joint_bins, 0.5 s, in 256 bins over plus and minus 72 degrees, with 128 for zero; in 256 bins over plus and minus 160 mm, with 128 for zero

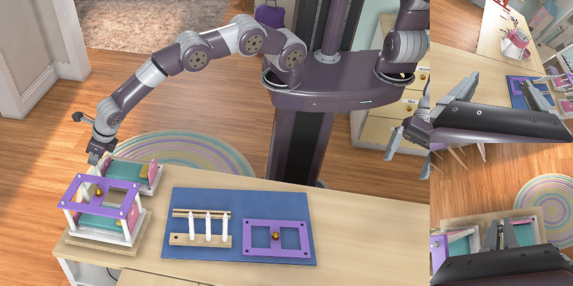R joints 71 60 22 43 -23 36 -130, 221 -787 132, -10 -41 -91, -97 25 0, 13. L joints -2 -6 52 117 -45 -45 -144, 450 69 268, 67 -52 -53, -41 -85 32, 94. Torso joints 731. Base. Camera 1100 -484 1007, -72 6 -69, 8 100 0

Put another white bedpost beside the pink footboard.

128 128 128 128 128 128 128 93 128 128 128 128 128 128 128 255 128 128 128 128
